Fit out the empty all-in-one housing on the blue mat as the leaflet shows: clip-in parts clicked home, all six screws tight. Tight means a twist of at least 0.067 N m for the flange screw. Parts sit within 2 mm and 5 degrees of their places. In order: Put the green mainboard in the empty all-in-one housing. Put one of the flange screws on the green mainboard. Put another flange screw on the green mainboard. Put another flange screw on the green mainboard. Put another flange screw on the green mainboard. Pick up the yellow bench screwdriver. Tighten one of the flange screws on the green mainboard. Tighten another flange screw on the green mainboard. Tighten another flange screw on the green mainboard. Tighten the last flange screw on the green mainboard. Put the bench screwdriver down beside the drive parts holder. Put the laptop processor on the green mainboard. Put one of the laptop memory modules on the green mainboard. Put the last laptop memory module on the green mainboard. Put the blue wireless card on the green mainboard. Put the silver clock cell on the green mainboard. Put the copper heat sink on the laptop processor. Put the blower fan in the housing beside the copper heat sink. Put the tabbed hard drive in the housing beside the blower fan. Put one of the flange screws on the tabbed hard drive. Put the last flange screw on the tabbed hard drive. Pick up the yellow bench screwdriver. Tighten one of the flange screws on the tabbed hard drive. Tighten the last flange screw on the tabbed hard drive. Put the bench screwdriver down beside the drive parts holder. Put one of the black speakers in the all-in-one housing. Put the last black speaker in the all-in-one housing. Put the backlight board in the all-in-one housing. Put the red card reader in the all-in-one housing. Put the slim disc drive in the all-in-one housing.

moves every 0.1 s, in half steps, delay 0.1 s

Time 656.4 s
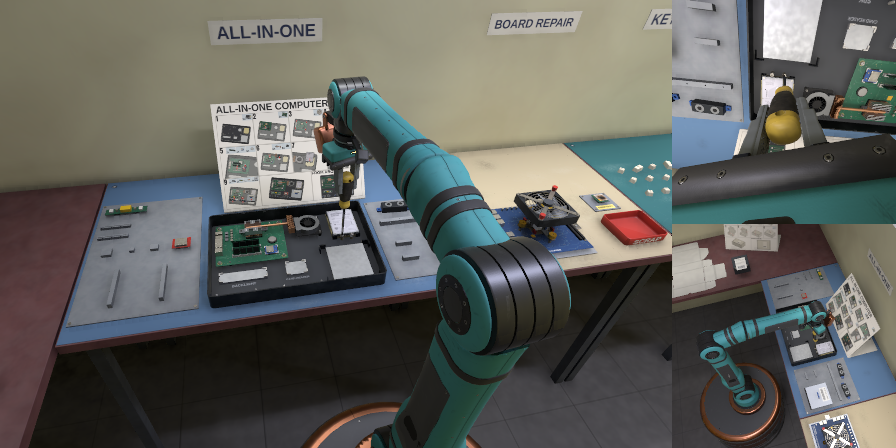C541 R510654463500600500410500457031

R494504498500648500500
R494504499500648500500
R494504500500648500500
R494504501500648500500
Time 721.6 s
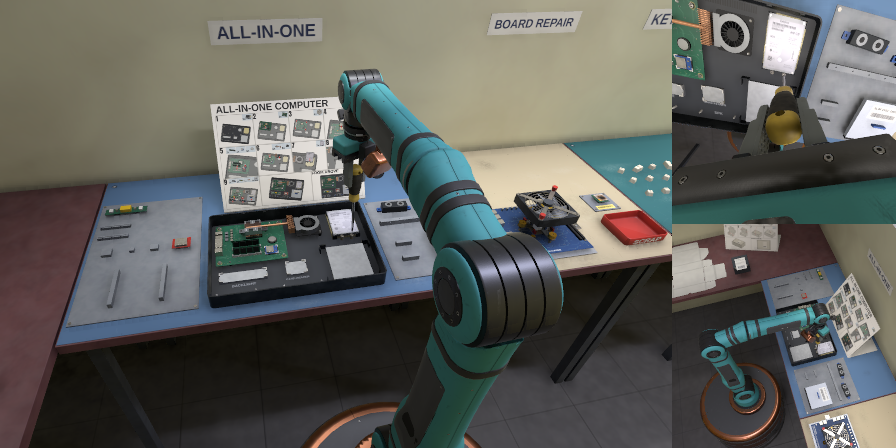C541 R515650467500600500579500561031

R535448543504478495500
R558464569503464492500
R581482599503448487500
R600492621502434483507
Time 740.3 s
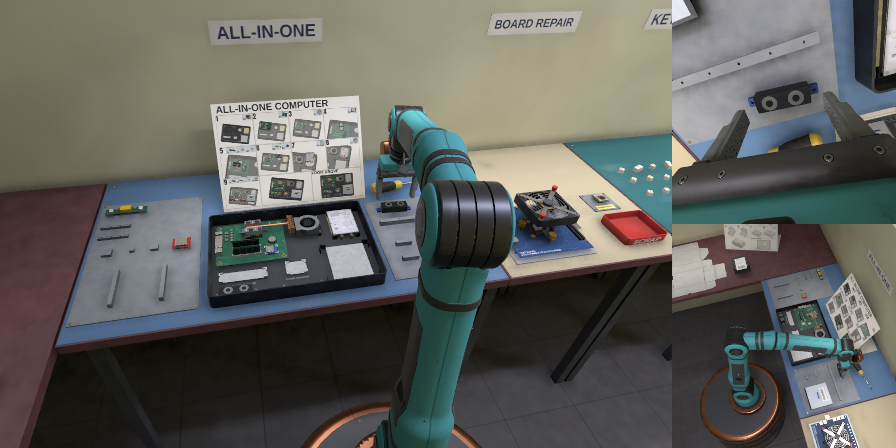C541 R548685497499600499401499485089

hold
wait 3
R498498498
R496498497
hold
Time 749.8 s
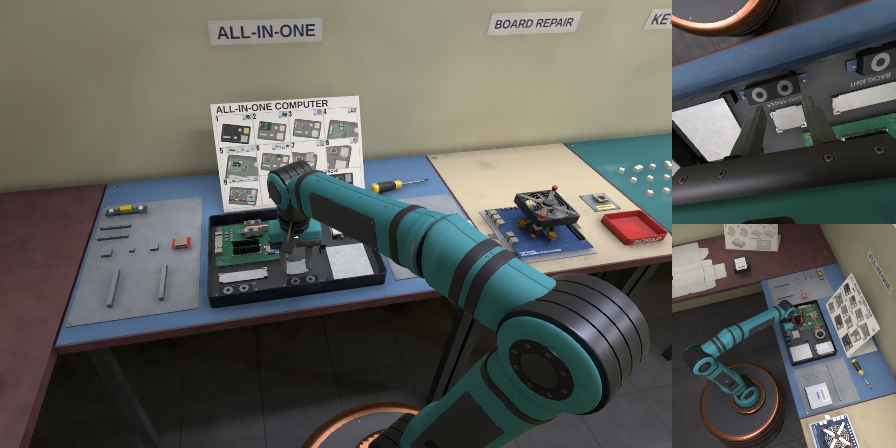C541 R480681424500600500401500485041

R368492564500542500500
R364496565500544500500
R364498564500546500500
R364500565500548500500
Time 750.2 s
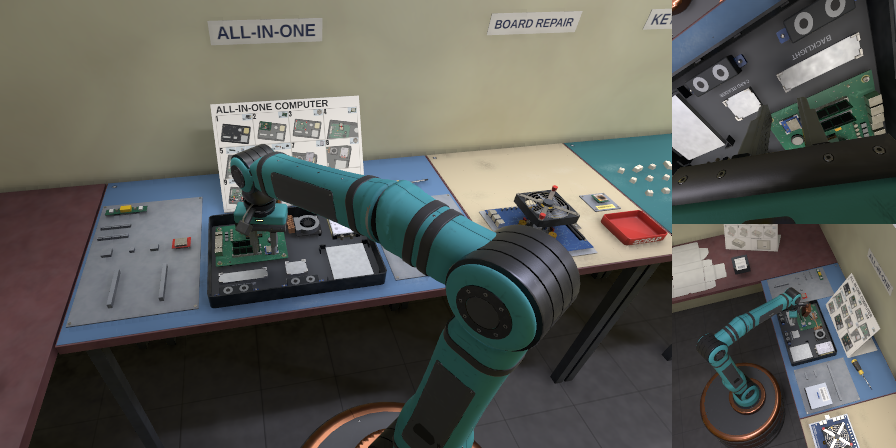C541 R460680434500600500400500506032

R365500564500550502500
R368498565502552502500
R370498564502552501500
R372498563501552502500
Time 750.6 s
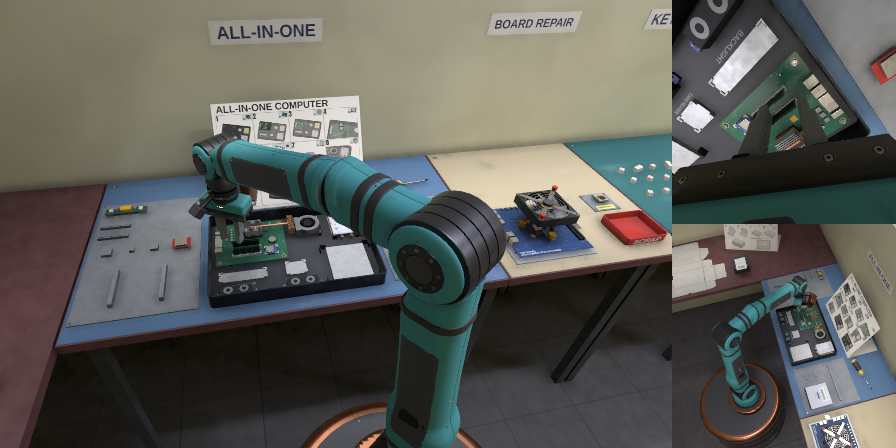C541 R438680445501600500405501533032

R370498562501552502500
R370498563500552500500
R370498563500552500500
R369498564500552500500
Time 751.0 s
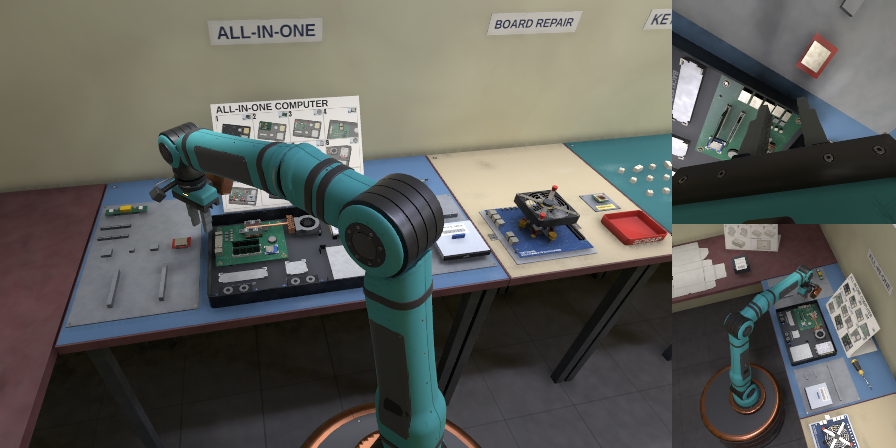C541 R418680455500600500419500558032

R369498565501552502500
R368498565501550501500
R367498566501548501500
R365498565500548500500
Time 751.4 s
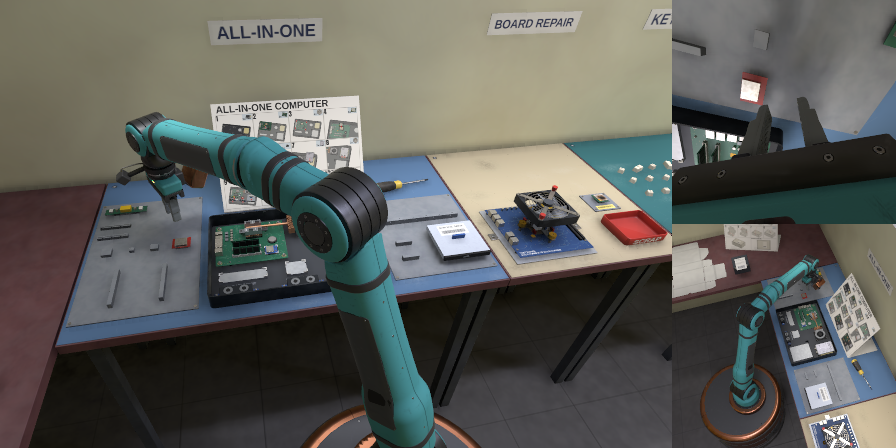C541 R397680466501600500438500579032

R367498564500546500500
R369500564499544502500
R377504561501538503500
R389510554501532503500
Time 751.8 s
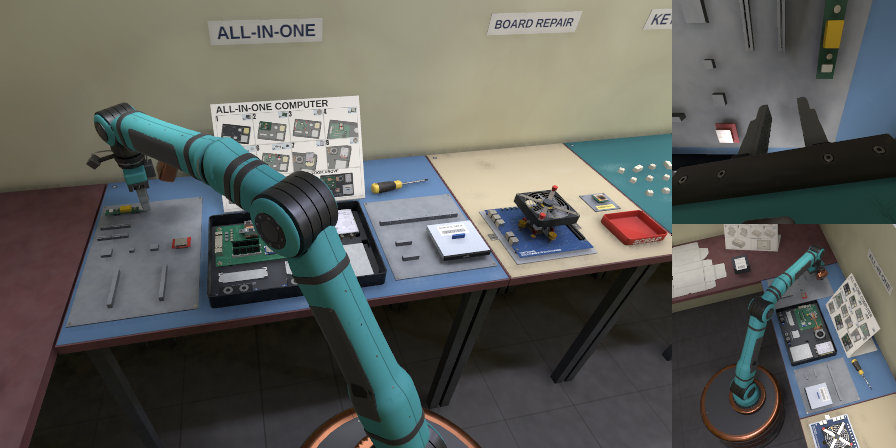C541 R375680476501600500460501592032

R409522543502526501500
R433530531500520500500
R460534518500514500500
R482530508
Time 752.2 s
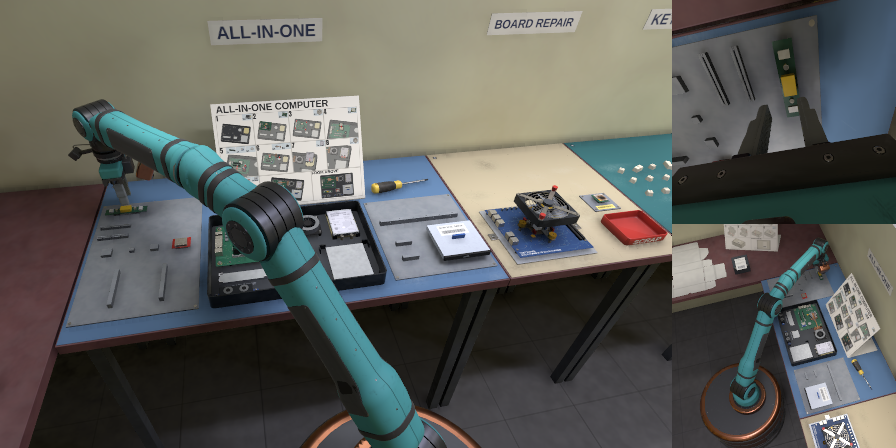C541 R359683484501600500475500597032

R496518501
hold
hold
hold
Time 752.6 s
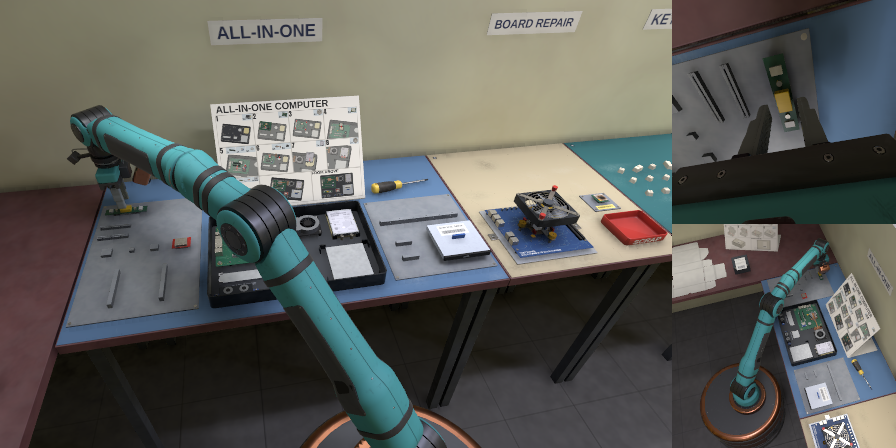C541 R357687485501600500479501598032

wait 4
R502494498
hold
hold
hold
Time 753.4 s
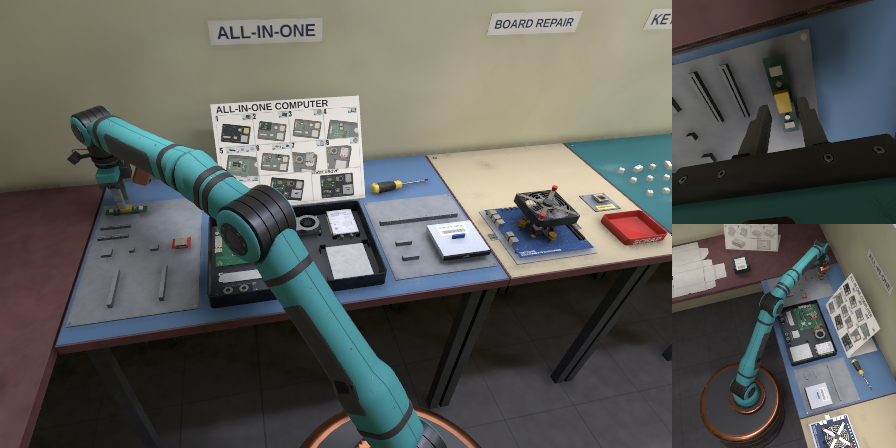C541 R357687485501600500479501598032

hold
R502504498
R503512497
R505518497502500502500
R505520497
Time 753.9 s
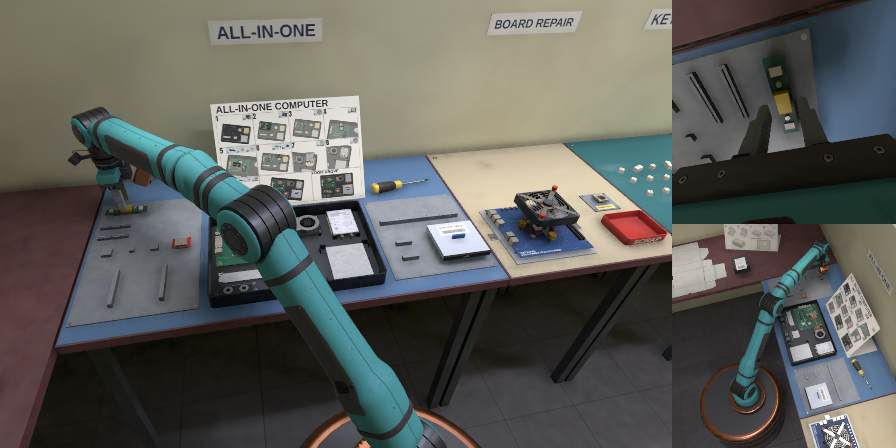C541 R357688485501600500479501598032

R505518497
R502518498
R500514498
R500508498
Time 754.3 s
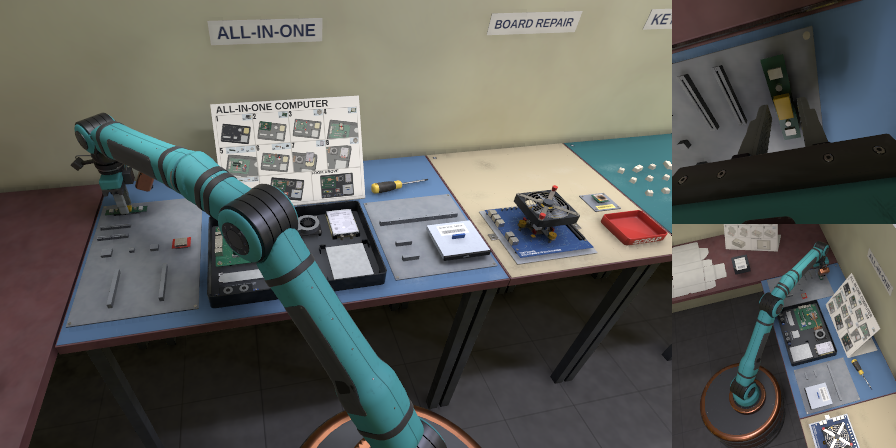C541 R357692485500600500479500598032

hold
R502500498
R502498498500500500468
hold
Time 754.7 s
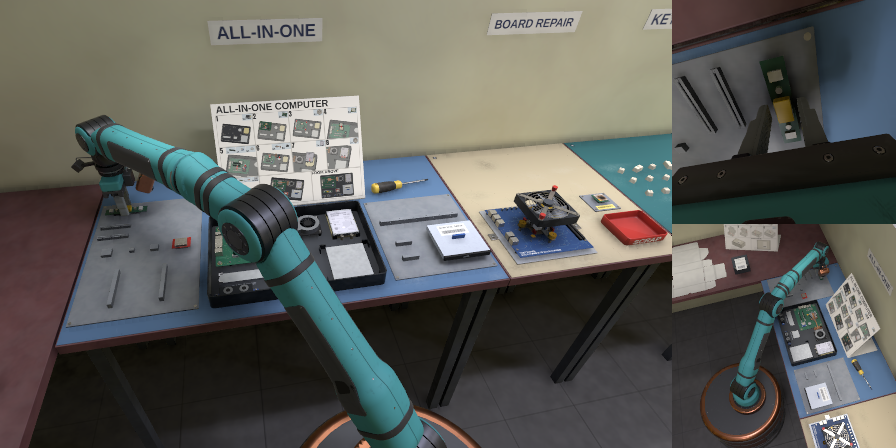C541 R357693485500600500479500598032

hold
hold
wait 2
R502480498
R502462498
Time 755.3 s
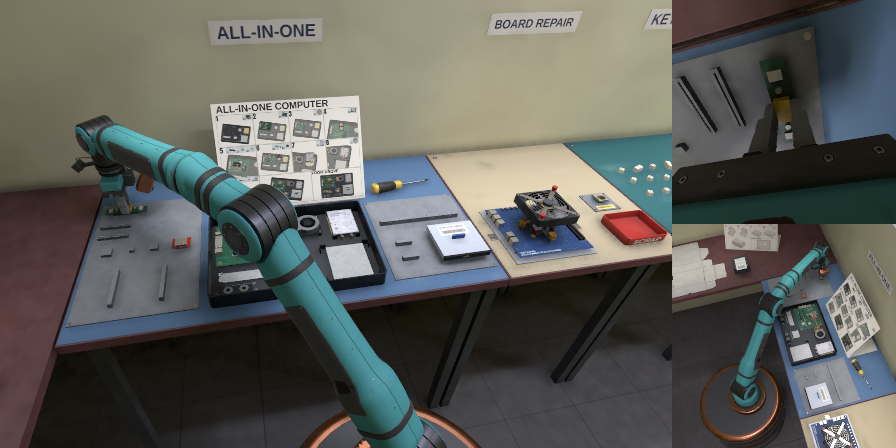C541 R357693485500600500479500598017

R505440495
R514426491
R538430476
R566442459
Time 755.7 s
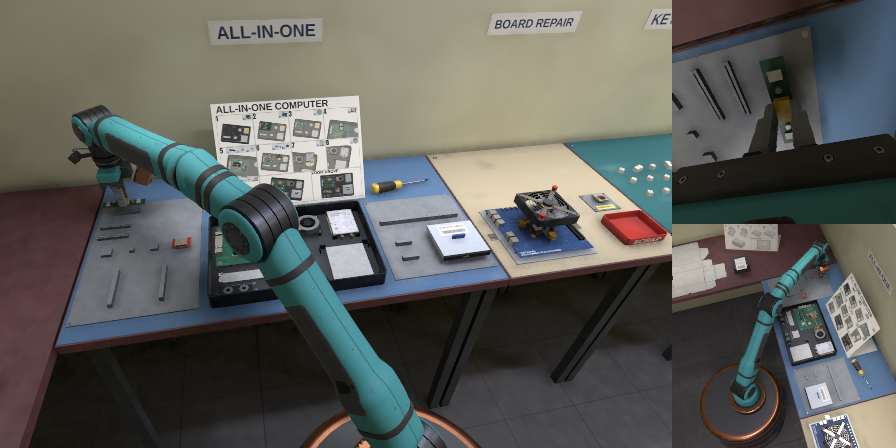C541 R358685484500600500479500598017

R595462441
R612476428
R621488422
R626494421
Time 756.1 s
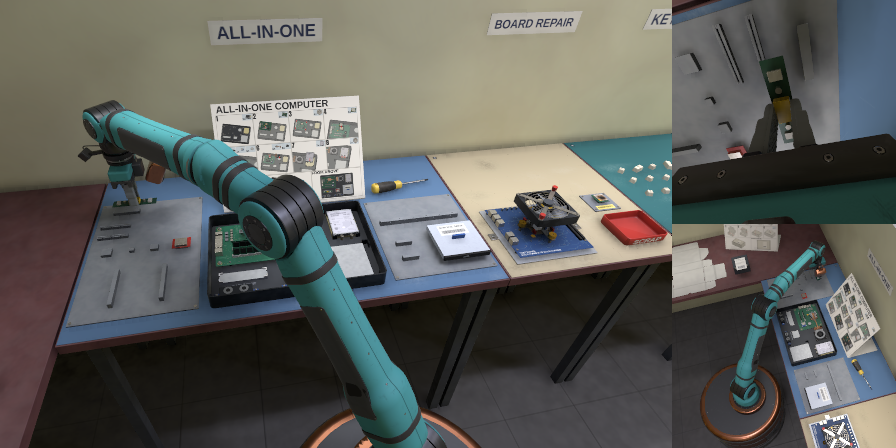C541 R372679476499600500479500598017

R628496419
R628496419
R628496419
R628496419
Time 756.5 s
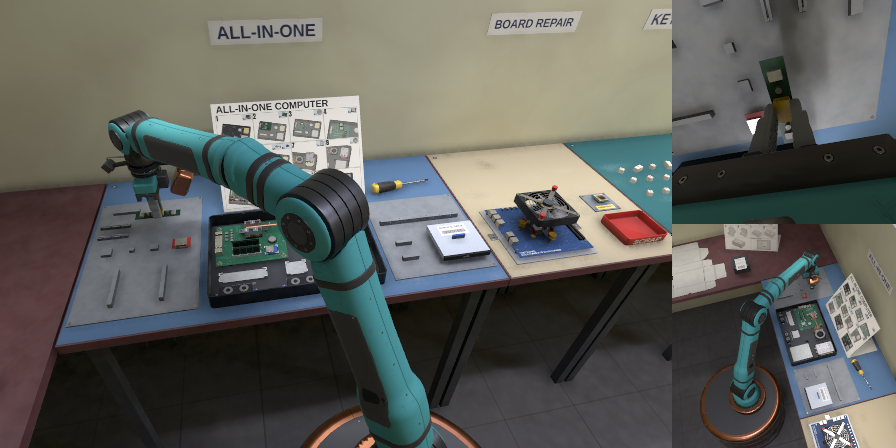C541 R392679463499600500479500598017

R628496419
R628496419
R628496419
R628498419
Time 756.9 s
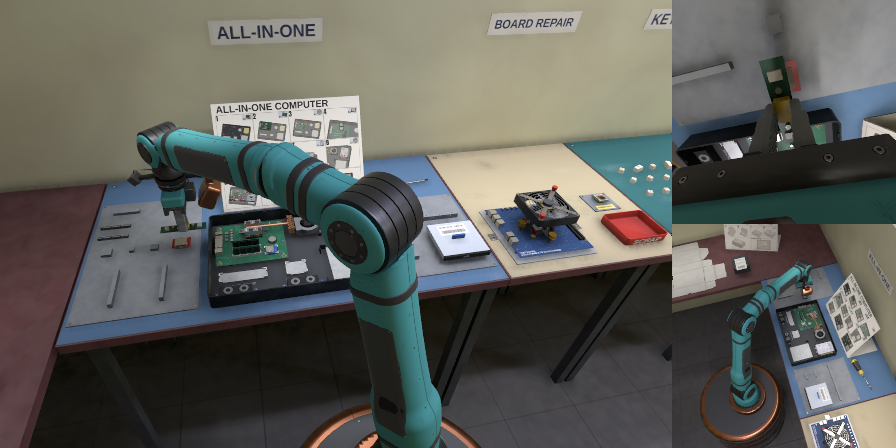C541 R411679451499600500479500598017

R628498419
R626498421
R623500422
R619506425
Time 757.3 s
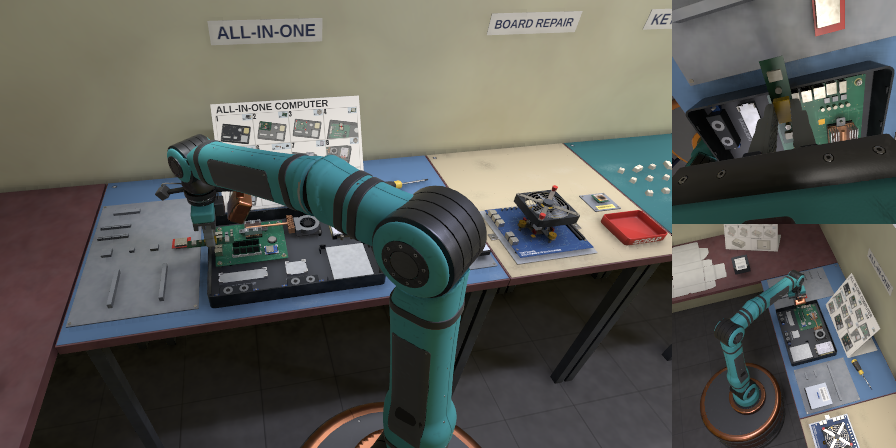C541 R431679439499600500479500598017

R604518435
R585530447
R555546465
R531554480
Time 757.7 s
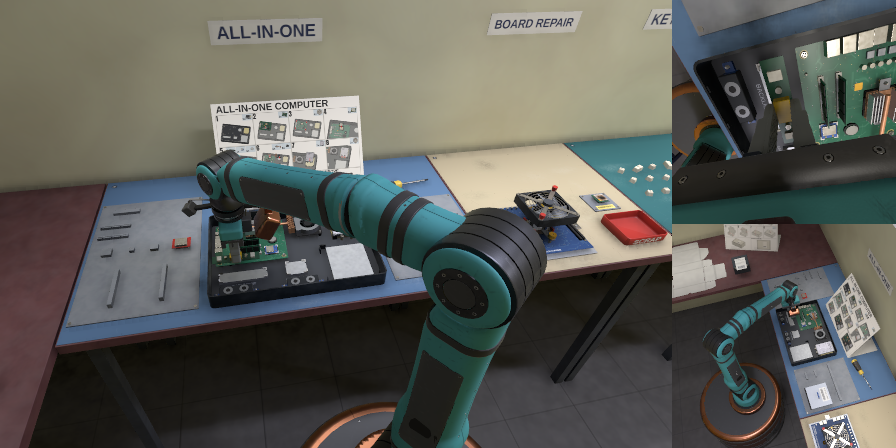C541 R447682429499600500479500598017

R512550490
R505540495
hold
R502510498
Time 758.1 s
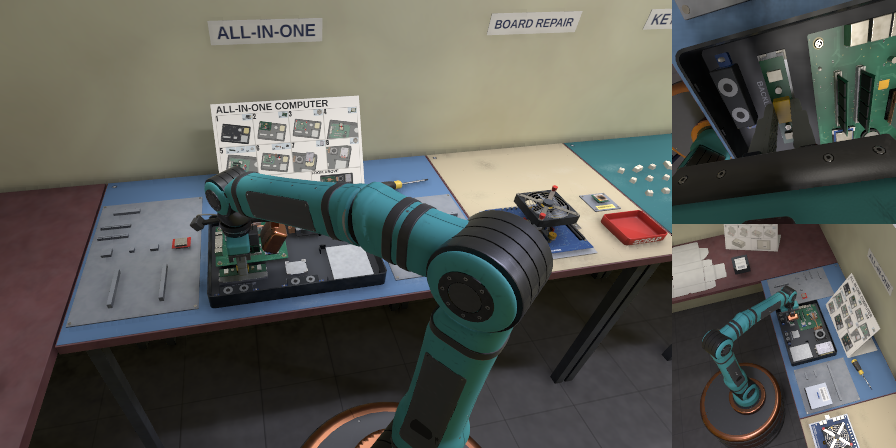C541 R449690427500600500479500598017

hold
hold
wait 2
R500500498
R500502498
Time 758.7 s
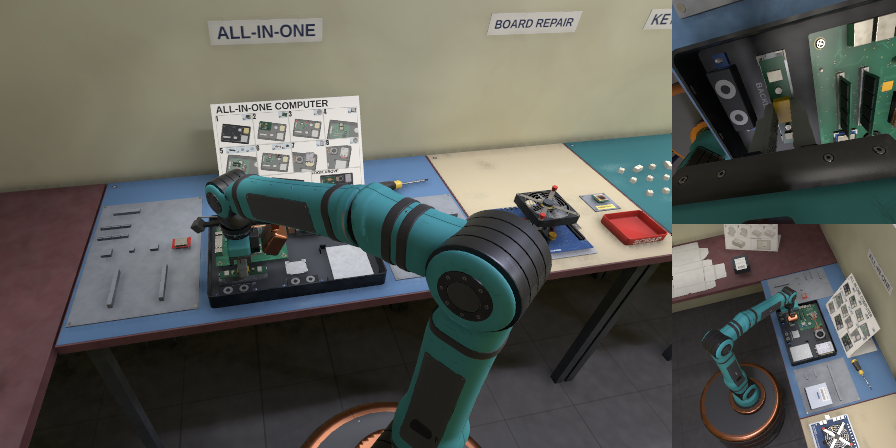C541 R449691427500600500479500598017

R500506498
R500506498
R502506498
R502506498
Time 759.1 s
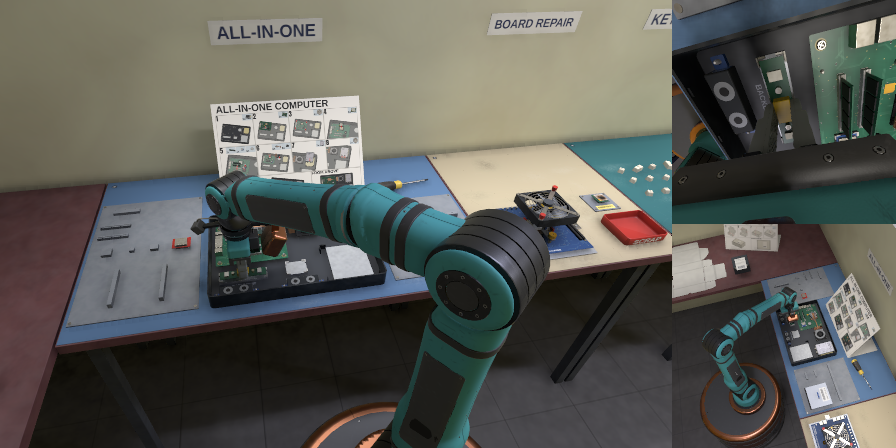C541 R449693427500600500479500598017

R502506498
R500508498
R502512498
R502514498
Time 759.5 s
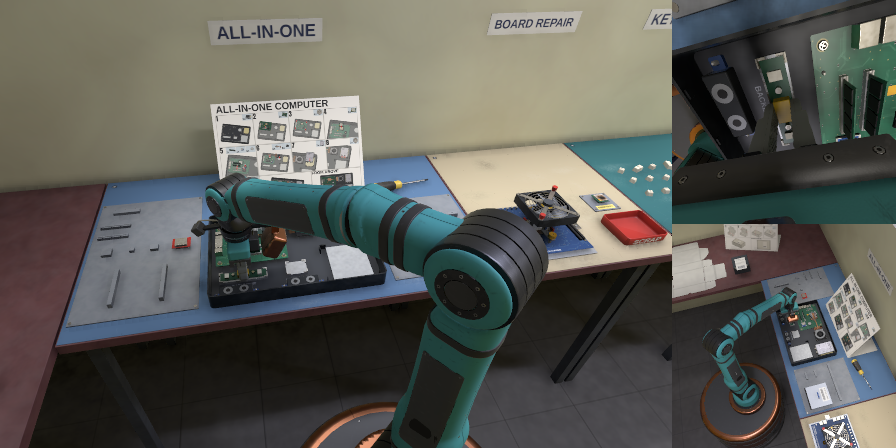C541 R449694427500600500479500598017

R502520498
R502524498
hold
R502520498
R502512498
R502502498
R502496498
R502492498
R502490498
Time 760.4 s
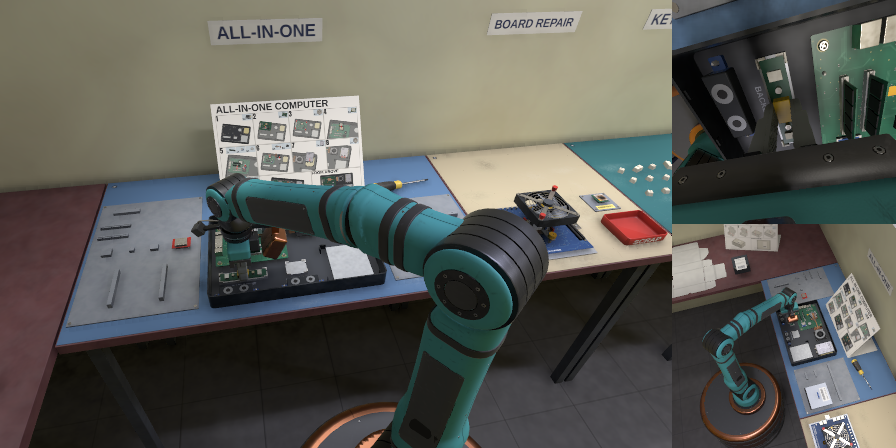C541 R449694427500600500479500598017

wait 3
R502490498500500500510
R502490498500500500507
hold
hold
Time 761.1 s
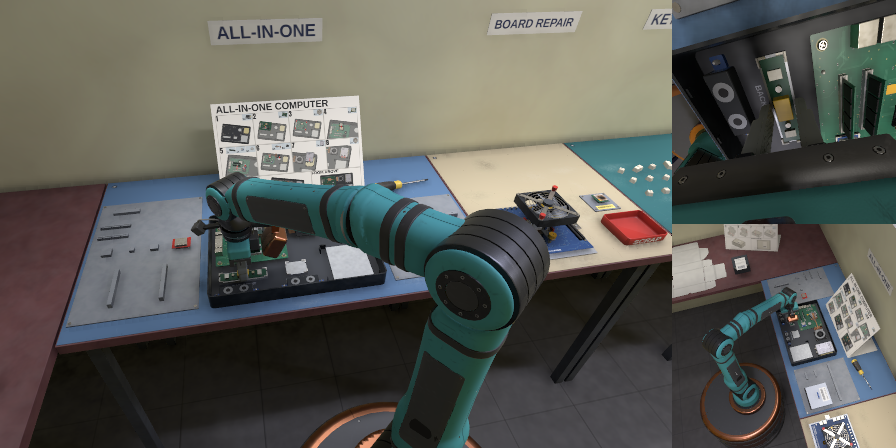C541 R449693427500600500479500598025

R502490498
R502472498
R498452500
R491434504
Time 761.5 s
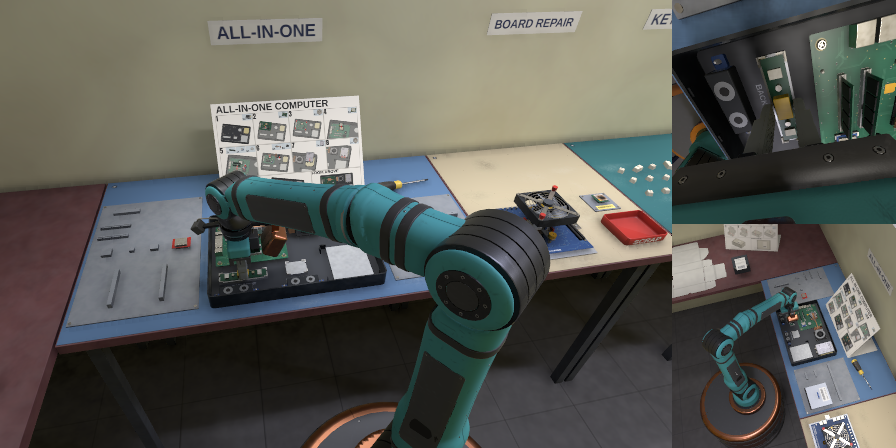C541 R449692427500600500479500598024

R468432518500500500516
R437442535
R407460553
R385478567
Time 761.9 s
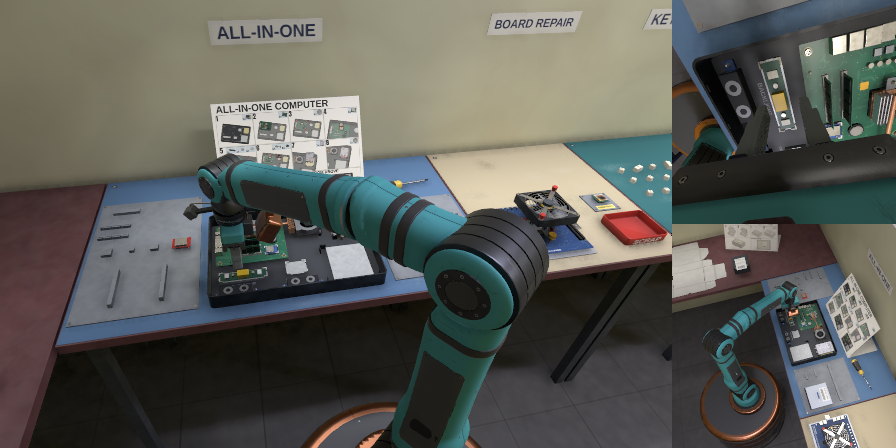C541 R445682430500600500479500598040

R374490573
R371496574
R374500573
R381504568
